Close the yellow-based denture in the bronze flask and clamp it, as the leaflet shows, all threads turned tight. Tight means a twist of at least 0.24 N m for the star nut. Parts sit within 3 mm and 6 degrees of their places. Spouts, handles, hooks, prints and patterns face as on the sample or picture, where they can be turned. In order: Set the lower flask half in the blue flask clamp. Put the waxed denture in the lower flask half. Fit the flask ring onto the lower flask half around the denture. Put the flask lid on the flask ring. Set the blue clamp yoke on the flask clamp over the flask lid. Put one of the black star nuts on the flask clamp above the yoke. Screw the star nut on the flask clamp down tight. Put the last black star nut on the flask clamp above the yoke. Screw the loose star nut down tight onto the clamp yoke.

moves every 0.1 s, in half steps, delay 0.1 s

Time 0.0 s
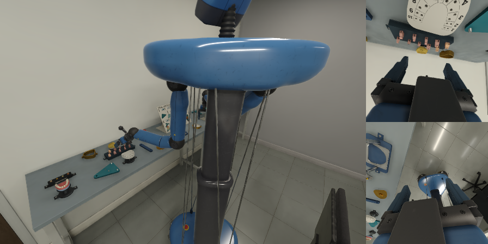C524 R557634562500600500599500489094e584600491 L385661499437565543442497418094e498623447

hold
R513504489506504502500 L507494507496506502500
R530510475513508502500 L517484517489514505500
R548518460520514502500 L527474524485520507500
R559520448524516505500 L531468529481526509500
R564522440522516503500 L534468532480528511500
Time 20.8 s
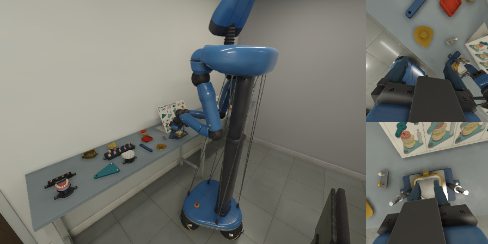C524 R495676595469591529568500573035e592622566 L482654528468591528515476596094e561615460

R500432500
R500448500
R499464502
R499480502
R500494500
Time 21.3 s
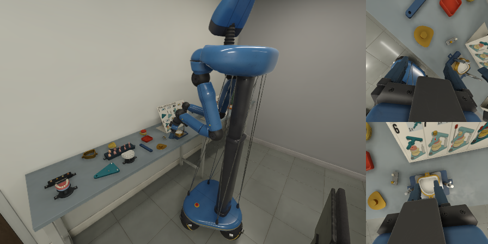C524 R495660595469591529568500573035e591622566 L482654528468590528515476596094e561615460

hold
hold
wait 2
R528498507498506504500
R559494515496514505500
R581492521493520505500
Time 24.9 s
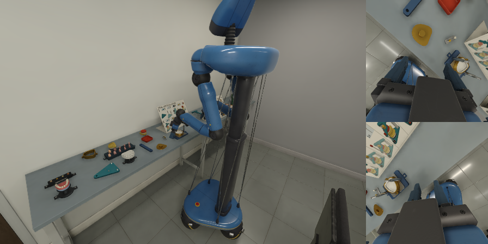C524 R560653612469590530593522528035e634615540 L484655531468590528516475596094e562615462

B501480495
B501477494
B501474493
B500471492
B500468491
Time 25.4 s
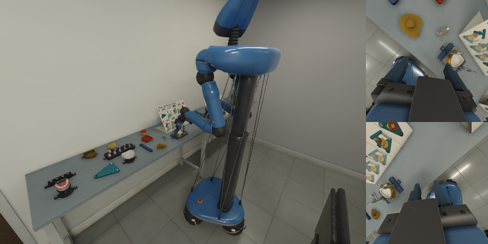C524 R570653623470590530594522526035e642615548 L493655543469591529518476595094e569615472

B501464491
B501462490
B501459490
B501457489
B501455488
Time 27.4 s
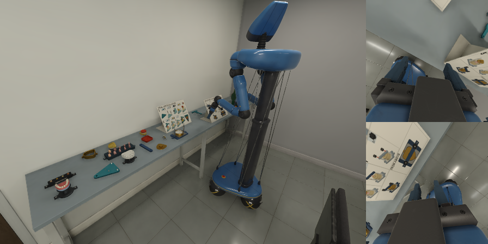C524 R676653701477590536597523506035e729615612 L584655639475591535537476590094e642615552

B501441485
B501442485
B500443485
B500443485
B501445486
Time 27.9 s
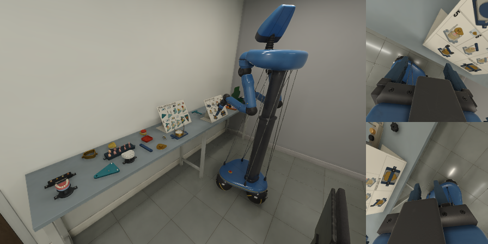C524 R709653719479590537597523500035e757615627 L613655662478591536542476587094e666615573

B502446486
B501448486
B501450487
B501452488
B501454488
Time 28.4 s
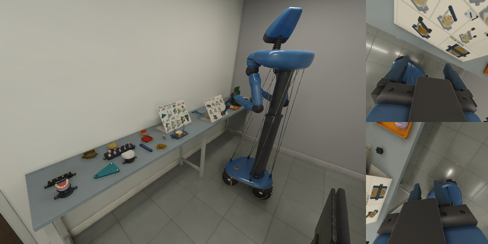C524 R739653734481590538597523495035e782615639 L641654682479591537547476585094e689615590

B501457488
B501459489
B501461490
B500464491
B500467491
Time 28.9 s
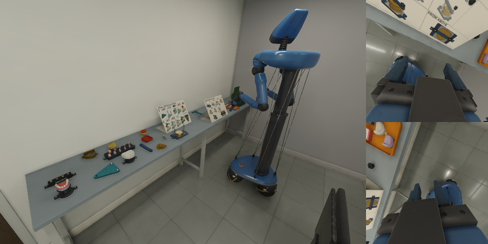C524 R764653744482590539597523491035e804615648 L663654697481591538550476583094e708615603

B501470492
R498498498 B501473493
B501476494
B500479494
B501483495
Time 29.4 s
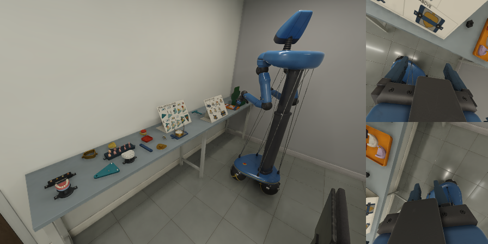C524 R781653750484590539597523488035e818615654 L679654706482590539553476582094e722615611

B501486496
B500489497
B500492498
hold
B501499500
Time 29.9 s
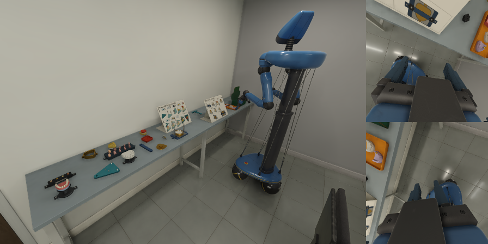C524 R788653753484590540597523487035e825615656 L685654710482590539554476581094e728615615

B504499499
B510498498
B517498497
B522497497
B527496496
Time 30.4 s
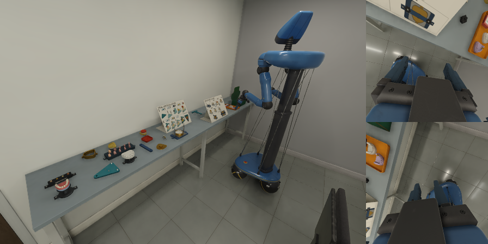C524 R787653757484590540596523487035e824615660 L684654714483590539554475580094e727615619

B531496495
B534496494
B537495493
B540495493
B542495493
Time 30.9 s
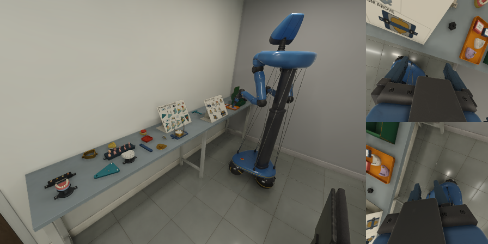C524 R784653775485590540596523484035e820615676 L680654735484590539556475579094e721615637

B542494492
B543494492
B543494492
B542495493
B539495493
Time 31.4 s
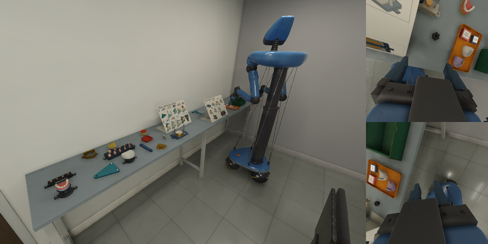C524 R782653798486590540596523482035e814615697 L677655761485591540558476578094e715615662

B536495494
B533495494
B529496495
B525497496
B520498496
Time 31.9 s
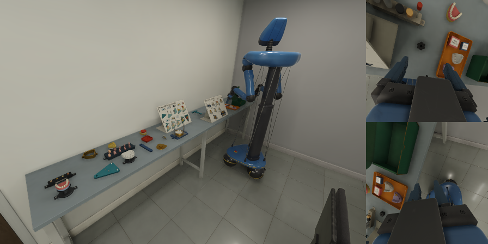C524 R780653816487590541595523479035e810615715 L674655781486591540560476576094e710615682

B515498497
B509499498
hold
hold
hold
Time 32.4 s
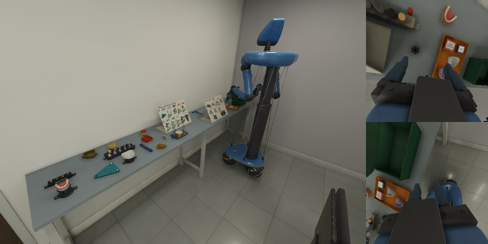C524 R779653822488591541595522479035e809615722 L673655788486591540560476576094e708615690

hold
hold
hold
L495504512500512502488
L492508523498522504500
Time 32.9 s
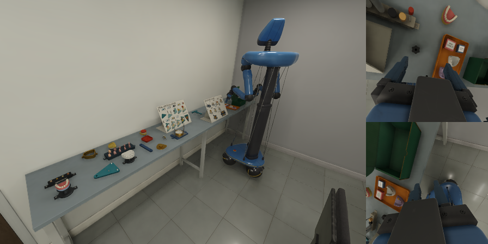C524 R779653821488590541595523479035e809615721 L674655787486590540562476575094e708615689

L488510529498528504500
L486512533498534504500
L484514533498536504500
L485514535498536506500
L487514535498534506500
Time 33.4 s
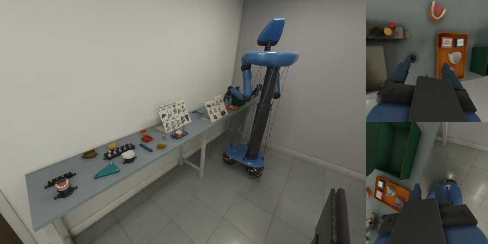C524 R780653821488590541595523479035e809615722 L670658796495591542582480553082e707619700

L486514533498534504500
L486512533498536504500
L486512533498536506500
L486512533498534506500
L486514533498534506500
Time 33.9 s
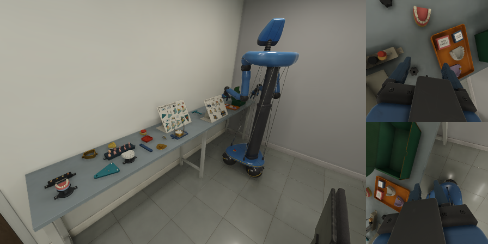C524 R780653821488590541595523479035e809615722 L666662805504591541596485523082e703622712

L484514533498536506500
L484512533498536504500
L484512533498534504500
L486514533498534506500
L486514531498534506500
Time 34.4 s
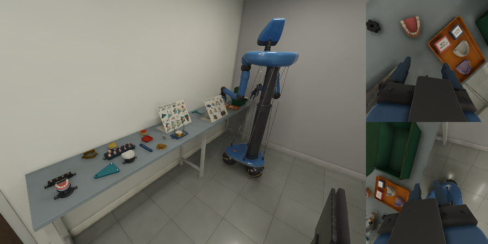C524 R779653821488590541595523479035e809615722 L662666815513592536599490490082e696623724

L486512531498534504500
L484512531498536504500
L484512533498536506500
L484512533498534506500
L484514531498534506500
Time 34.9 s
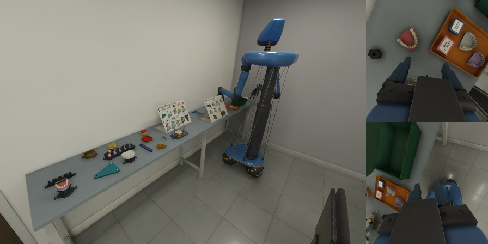C524 R779653821488590541595523479035e809615722 L658670824520594529590494457082e688621737

L484514531500534506500
L486512531500536504500
L484512531498536504500
L484512531498534506500
L484512531498534506500
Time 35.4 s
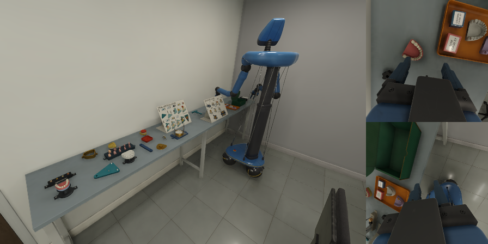C524 R779653821488590541595523479035e809615722 L653674833524595521571498430082e681618750

L484514531498534506500
L482512531498534506500
L484510527498530506500
L489508521500524504500
L493506515500516502500
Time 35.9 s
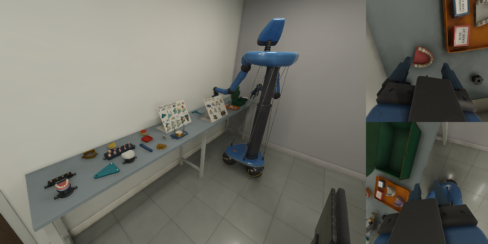C524 R779653821488590541595523479035e809615722 L649677841524596512546499411082e674611763

L494502506500508502500
L498500502
hold
hold
hold
L506518502
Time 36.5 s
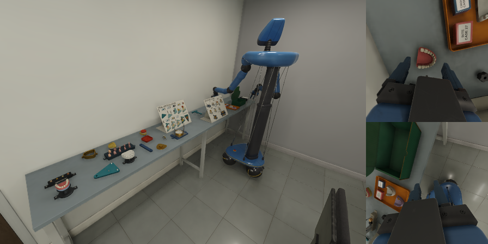C524 R780653821488590541595523479035e809615722 L648678842524597511541500409082e672609767

L512534503500502500500
L508538503
L502534502
L502532500
L500528500
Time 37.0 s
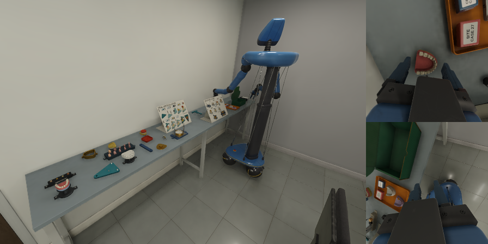C524 R780653821488590541595523479035e809615722 L650686843524597510540500408082e672607769

L500516500
hold
hold
L500500498500500500496
hold
L500500500500500500496
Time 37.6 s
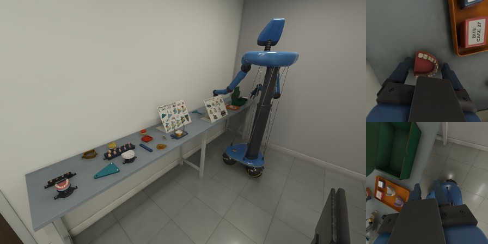C524 R780653821488590541595523479035e809615722 L650690843524597510540500408082e671606770

hold
L500500500500500500496
hold
L500500500500500500496
hold
